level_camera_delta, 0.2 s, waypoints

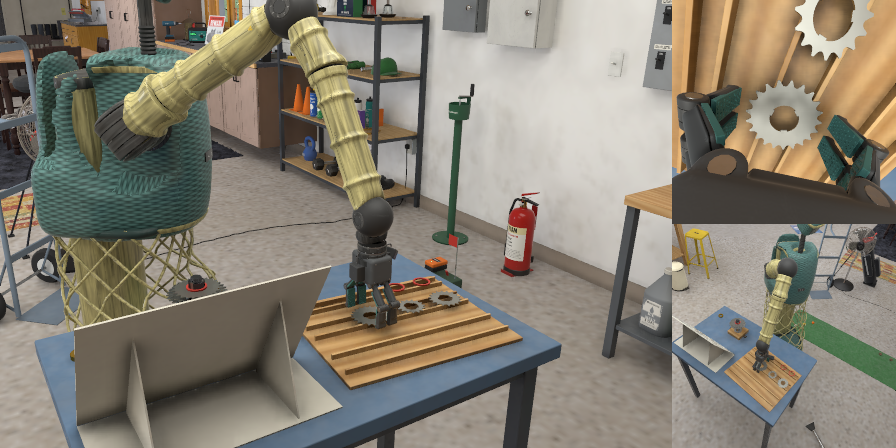R 82 688 1284, 0 100 0, 53 0 -85, 105. Base. Camera 716, 0 35 94, 100 -1 0

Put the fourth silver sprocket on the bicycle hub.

R500500500499501501471 B500500500
